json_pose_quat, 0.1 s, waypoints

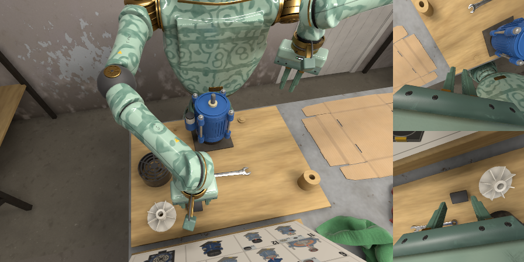R 616 -116 885, 0 0 -100, 7 -100 0, 58. L 356 175 1063, 0 0 -100, -53 -85 0, 16. Base. Camera 800 -112 1483, -59 2 -81, 7 100 -2
{"right": {"position": [0.616, -0.116, 0.885], "rotation": [0.001, -0.999, -0.036, 0.001], "gripper": 0.058}, "left": {"position": [0.356, 0.175, 1.063], "rotation": [0.002, 0.962, -0.274, 0.002], "gripper": 0.016}, "base": [0.000, 0.000, 0.000]}

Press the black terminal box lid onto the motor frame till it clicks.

{"right": {"position": [0.615, -0.115, 0.885], "rotation": [0.001, -0.999, -0.036, -0.001]}, "left": {"rotation": [0.002, 0.963, -0.269, 0.003]}}
